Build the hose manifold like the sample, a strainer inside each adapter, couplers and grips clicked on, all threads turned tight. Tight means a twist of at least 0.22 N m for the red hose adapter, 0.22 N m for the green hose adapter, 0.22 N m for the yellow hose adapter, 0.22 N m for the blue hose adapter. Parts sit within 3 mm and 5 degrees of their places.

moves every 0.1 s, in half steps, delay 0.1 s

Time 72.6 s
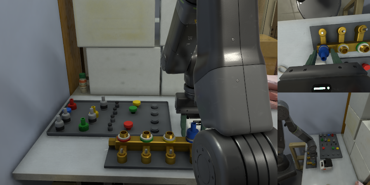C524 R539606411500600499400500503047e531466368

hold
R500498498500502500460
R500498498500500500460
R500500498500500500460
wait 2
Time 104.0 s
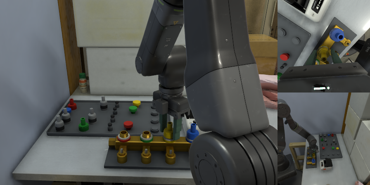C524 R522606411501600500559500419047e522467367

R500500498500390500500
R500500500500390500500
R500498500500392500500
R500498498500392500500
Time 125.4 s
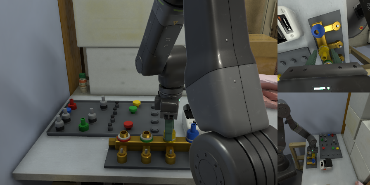C524 R522606411500600500479500402047e522467367

R502494498
R502470498
R500444500500498500500
R490426504500488500500
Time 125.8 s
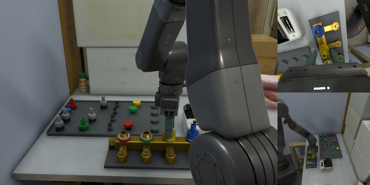C524 R522602411500600500479500402047e523466364

R479422508500476500500
R462434515500470500500
R445452524500466500500
R432470532500464500500
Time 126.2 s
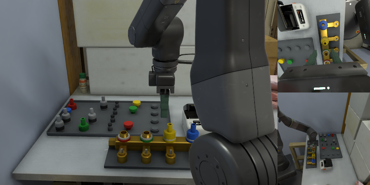C524 R515587414500600500497500400047e527461352

R428484533500466500500
R427496533500466500500
R427502533500466500500
R427506533500466502500
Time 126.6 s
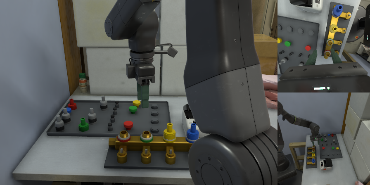C524 R499584421501600500524500403047e522463355

R427510533500466502500
R427510533500466500500
R427510533500466500500
R427512533500466502500
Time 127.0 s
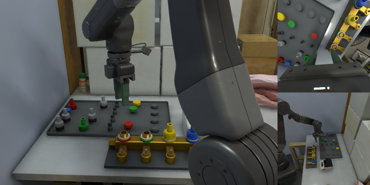C524 R483586429501600500548500412047e512467363

R426514531500466502500
R428516531500466500500
R428518531500464500500
R430520532500466502500
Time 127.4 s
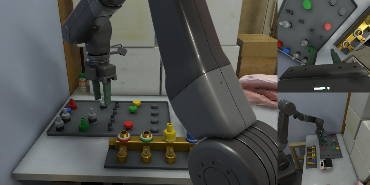C524 R466590436501600500570499428047e502474370

R432526530500466502500
R436534527500466502500
R443542524500466502500
R464546516500474502500
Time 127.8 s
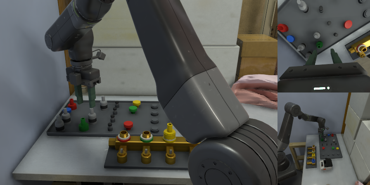C524 R451596443500600500586500449047e491482378

R483542509500484500500
R496524503502492500500
hold
R502498498500500502500
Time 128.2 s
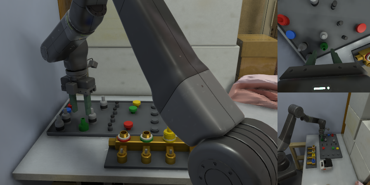C524 R448604445501600500591499459047e486489382

hold
hold
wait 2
R504496497
hold
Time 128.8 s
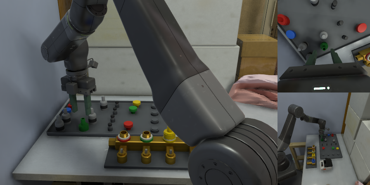C524 R448604445500600500591500459047e486489382

hold
hold
R504522499
R504546499
R502560500
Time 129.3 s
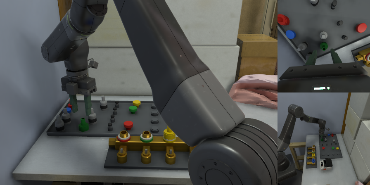C524 R448605445500600500591500459047e485489382

R502558498
R502546498
R502528500
R502512500
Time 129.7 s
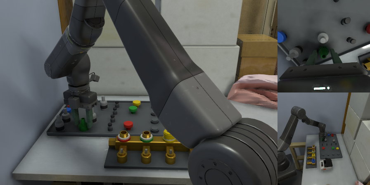C524 R448618445500600500591500459047e482495386

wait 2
R502498498500500500460
R502498498500500500460
R502498500500500500460
hold
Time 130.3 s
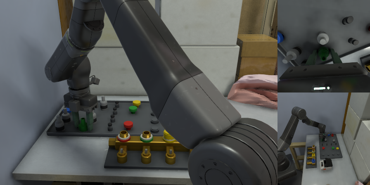C524 R448620444500600500591500459047e481496387

R502498500500500500460
R502498498500500500490
R500494498500500500490
R500468500500500500490
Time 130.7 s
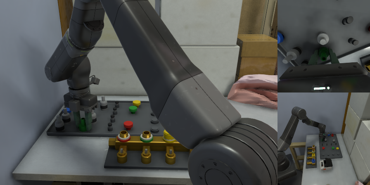C524 R448620444501600500591499459036e481496387

R502438500500498502500
R508414497500492500500
R513404492500484500500
R524408486500474500500
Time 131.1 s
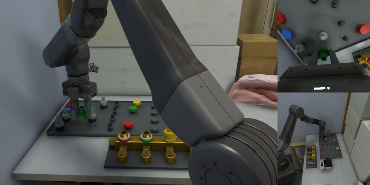C524 R449605444500600500593500463036e485490383

R537420479500468500500
R554444470500464500500
R568466460500464500500
R578482456500464500500
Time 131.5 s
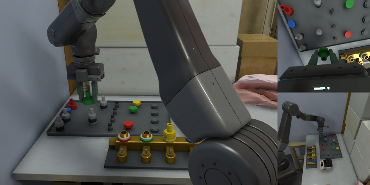C524 R456591440500600501599500484036e495479375

R579492454500462498500
R579498454500464498500
R579498454498464500500
R579500454498464500500
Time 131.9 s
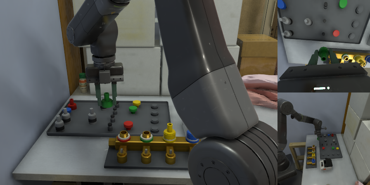C524 R475589429500600501599500515036e505471367

R579502454500464498500
R577508454500464498500
R577514454500464500500
R574526457500464500500
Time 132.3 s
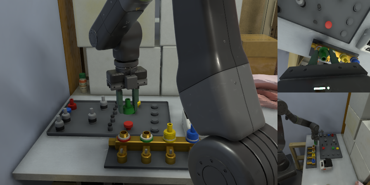C524 R492590419500600500591500542036e515466360

R567536462500464500500
R544544474500472500500
R520544486500482498500
R505528495500490498500
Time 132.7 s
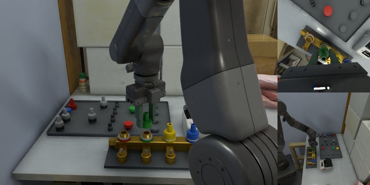C524 R504599412499600500579500562036e518465359

hold
R502500500
hold
hold
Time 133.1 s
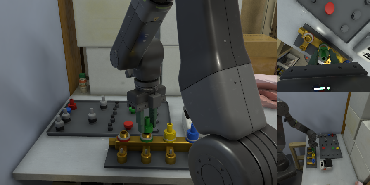C524 R504601412500600500577500564036e517466362

hold
hold
R498500500
hold
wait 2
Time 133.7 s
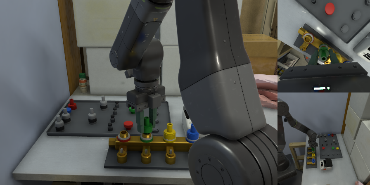C524 R504602412500600500577500564036e516466362

R500504498
R500510498
R502512498
R502512498
R502510498
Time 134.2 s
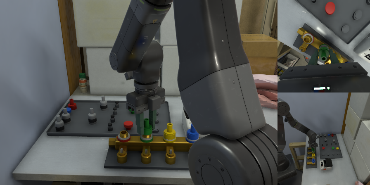C524 R504603412500600500577500564036e516467364

R500508500
R500506500
R502506500500508500500
R502506500500542500500
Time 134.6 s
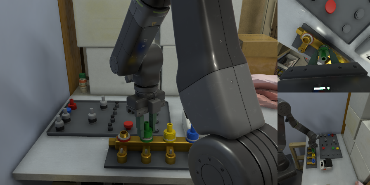C524 R504605412500600500577500564036e514468365

R502506500502580500500
R502506500502598500500
R502504500500602500500
R502504500502602500500
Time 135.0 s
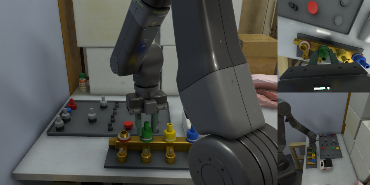C524 R504605412500600500598500519036e514468365

R500504500502602500500
R500504500500602500500
R500504500500602500500
R500504500500602500500
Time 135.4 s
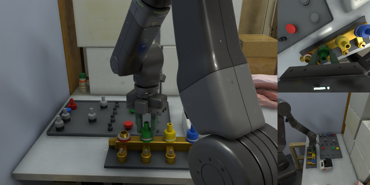C524 R504605412500600500584500446036e515468365

R500504500500602498500
R500504500500602498500
R500504500500602500500
R500504500500602498500
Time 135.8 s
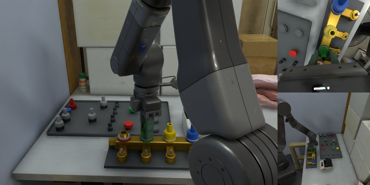C524 R504606412500600500524500403036e515468365

R500504500500602498500
R500504500500602500500
R500504500500596500500
R500504500500560500500
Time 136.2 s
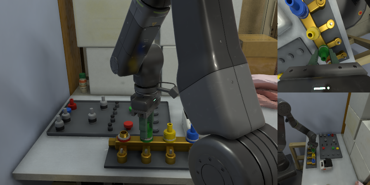C524 R504606412500600500450500414036e514468365

R500504500500522500500
hold
hold
R500504502500500500511
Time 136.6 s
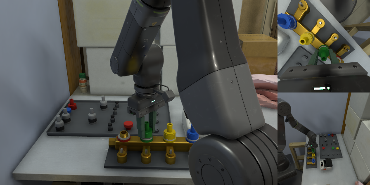C524 R504606412500600500429500430036e514468365

hold
hold
hold
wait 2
R502498498500492500500
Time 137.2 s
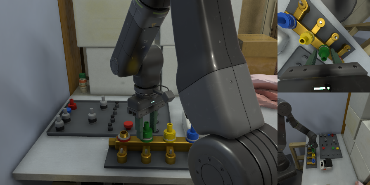C524 R504606412500600500429500430047e514468366

R500498498500454500500
R500498498500412500500
R502500498500394500500
R502500498500392500500
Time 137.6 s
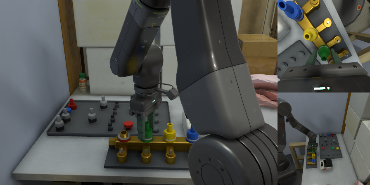C524 R504606412500600500448500415047e514468366

R500500500500390500500
R500498500500390500500
R502498500500390500500
R502500498500390500500
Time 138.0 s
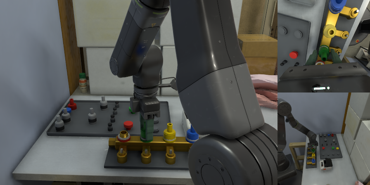C524 R504606412500600500537500407047e514468366

R500500498498390500500
R500500500498390500500
R502500500500390500500
R502498500500390500500
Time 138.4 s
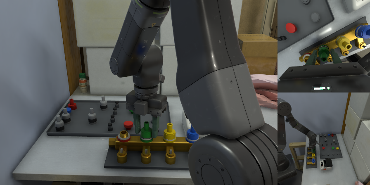C524 R504606412500600500594500466047e514468366

R500498498500390500500
R500500498500390500500
R500500498500390500500
R500498500498390500500
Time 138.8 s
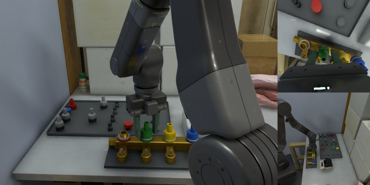C524 R504606412500600500588500547047e514468366

R502498500498390500500
R502500500500390502500
R502500498500390502500
R500500498500390500500
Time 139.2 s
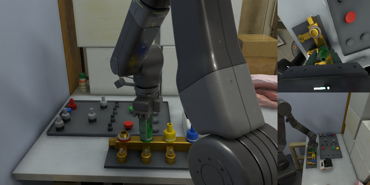C524 R504606412500600500525500597047e514468366

R500498500500390500500
R500498500500390500500
R502500498500390500500
R502500498500390500500
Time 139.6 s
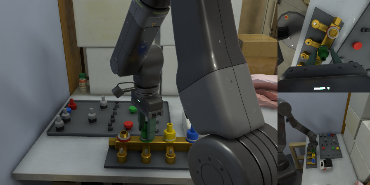C524 R504606412500600500445500583047e514468366

R502500500500390500500
R500498500500390502500
R500498498500390502500
R502500498500398500500
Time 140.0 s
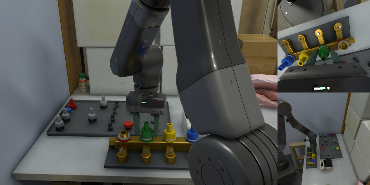C524 R504606412500600500401500514047e514468366

R502500498500438500500
R500500500500478500500
hold
hold
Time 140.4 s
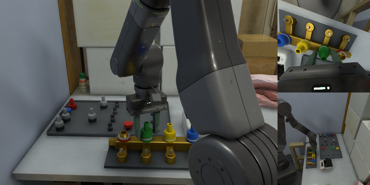C524 R504606412500600500406500466047e514468366

R502498498500502500460
R502498498500500500460
R502498498500500500460
R500500500
R500500500500500500463
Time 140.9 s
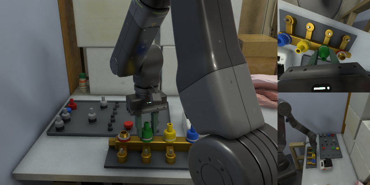C524 R504606412500600500406500466036e514468366

hold
R500500500500508500500
R500500500500546500500
R500500500500588500500
R500500500500606500500
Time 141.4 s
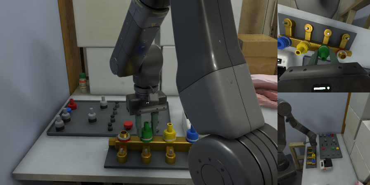C524 R504606412500600499402500480035e514468366

R500500500502610500500
R500500500502610500500
R500500500500610500500
R500500500500610500500
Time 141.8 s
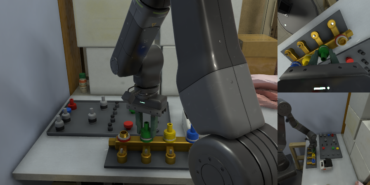C524 R504606412500600500419500558035e514468366

R500500500502610500500
R500498500500610500500
R500498500500610498500
R500498500500610498500
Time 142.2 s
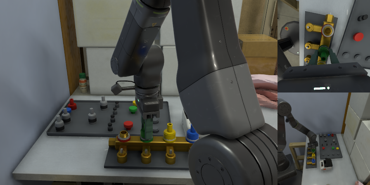C524 R504606412499600500489500599035e514468366

R500498500500610500500
R500498500500610500500
R500498500500610500500
R500498500500610498500
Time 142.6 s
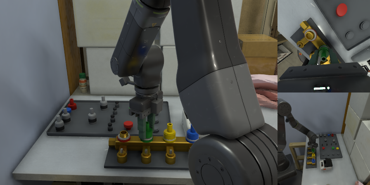C524 R504606412499600500566500575035e514468366

R500498500500610498500
R500498500502610500500
R500498502502610498500
R500498502500610498500
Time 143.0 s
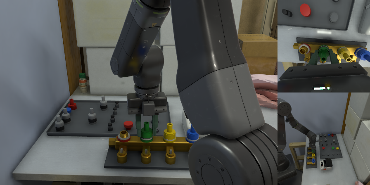C524 R504606412499600500600501501035e514468366

R500498500500610498500
R500498500500610498500
R502498500500610498500
R502498500500610498500
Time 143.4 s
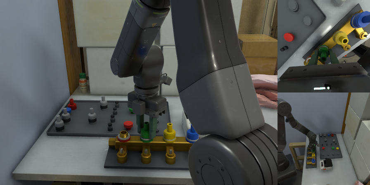C524 R504606412500600500568500427035e514468366

R502498500500610498500
R502498500500610498500
R502496500500610498500
R502496500500610498500
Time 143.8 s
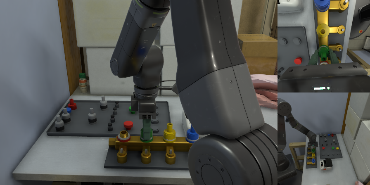C524 R504606412500600500491500400035e514468366

R500496500500604500500
R500496500500564500500
R502496500500522500500
hold
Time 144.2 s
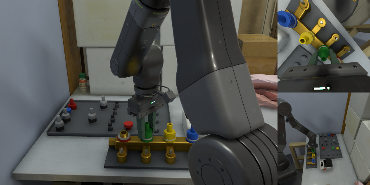C524 R504606412500600500430500429035e514468366

hold
R502496500500500500512
hold
hold
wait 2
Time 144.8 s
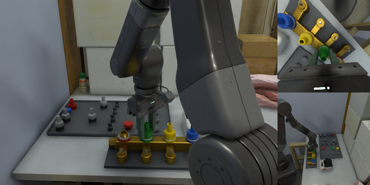C524 R504606412500600500428500430041e514468366

hold
R500500498500476500500
R500500498500434500500
R500500498500406500500
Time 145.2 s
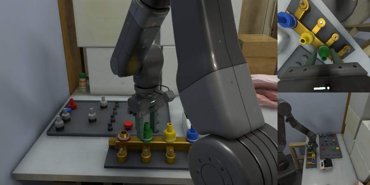C524 R504606412500600500434500425047e514468366

R502500500500398500500
R502498500500398500500
R502498500498398500500
R500500498498398500500
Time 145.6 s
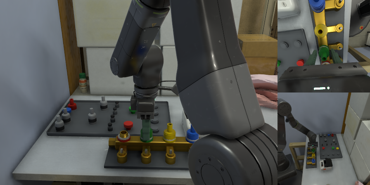C524 R504606412500600500501500400047e514468366

R500500498500398500500
R500498498500398500500
R502498500500398500500
R502500500500396500500
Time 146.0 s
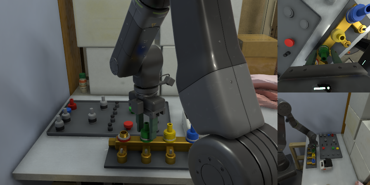C524 R504606412500600500571500430047e514468366

R502500498500396500500
R500498498500398500500
R500498500500398500500
R500500500500398500500
